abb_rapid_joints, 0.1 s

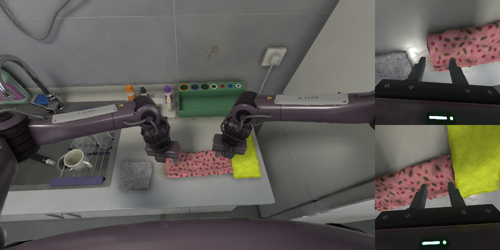R joints 80 41 -112 104 -62 -14 -19, 418 -161 69, 3 3 -100, -19 -98 -3, 42. L joints 66 29 -93 96 -72 -21 -39, 412 59 66, 1 -9 -100, -21 -97 9, 48. Torso joints 823. Base. Camera 128 -4 722, 56 -3 -83, -5 -100 0
T_ROB_R: MoveAbsJ [80.5,40.8,-111.6,103.7,-62.1,-14.4,-18.5], vmax, fine, tool0;
T_ROB_R: g_MoveTo 41.9;
T_ROB_L: MoveAbsJ [65.8,28.7,-93.1,96.0,-71.6,-20.7,-38.9], vmax, fine, tool0;
T_ROB_L: g_MoveTo 48.0;
Set_torso [822.7];
Set_base [0.0,0.0,0.0];

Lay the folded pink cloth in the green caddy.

T_ROB_R: MoveAbsJ [81.0,39.3,-112.4,102.4,-62.7,-13.1,-24.4], vmax, fine, tool0;
T_ROB_L: MoveAbsJ [64.2,29.7,-91.6,95.7,-70.7,-20.7,-33.5], vmax, fine, tool0;
Set_base [0.0,0.1,0.0];
